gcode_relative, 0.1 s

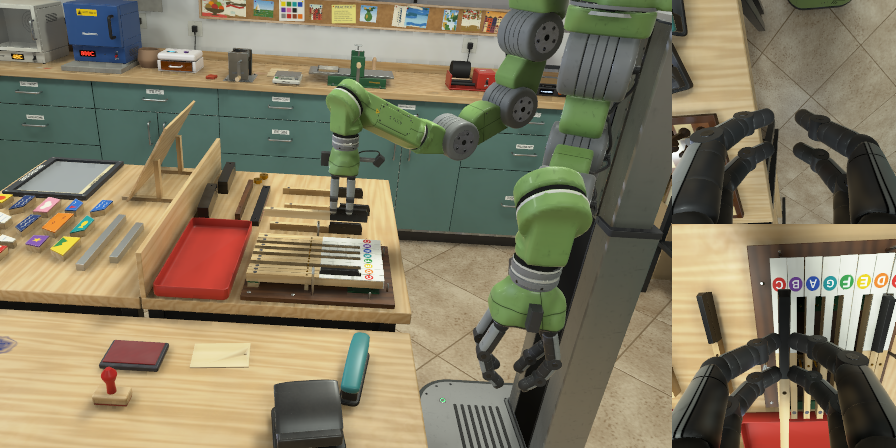R 503 2 137, 0 -1 -100, 1 100 -1, 4, tips 18 -9 146, 18 11 146, -18 10 146, -18 -10 146. L 264 585 172, 0 0 -100, -100 10 0, 18, tips 19 17 147, 18 -17 146, -18 -17 146, -18 17 146. Base. Camera 518 1176 677, 0 -90 -45, -100 -2 6

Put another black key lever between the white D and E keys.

T1 G91 G1 X3.0 Y26.5 Z-8.2 A0.4 B-0.2 C0.5 S0.0
